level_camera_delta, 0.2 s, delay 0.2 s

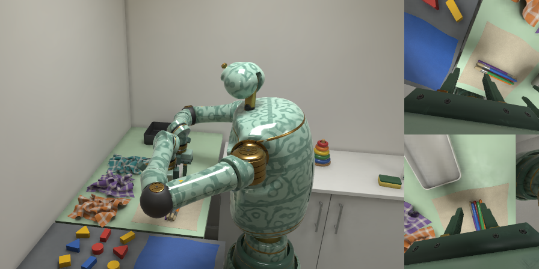R -75 770 1307, 0 100 0, 99 0 -15, 40. L -106 729 1096, -1 100 0, -6 0 100, 53. Base. Camera 857, 1 40 91, 100 -3 0

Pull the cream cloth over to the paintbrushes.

R502502513500500500500 L503518530501437500494 B500500500
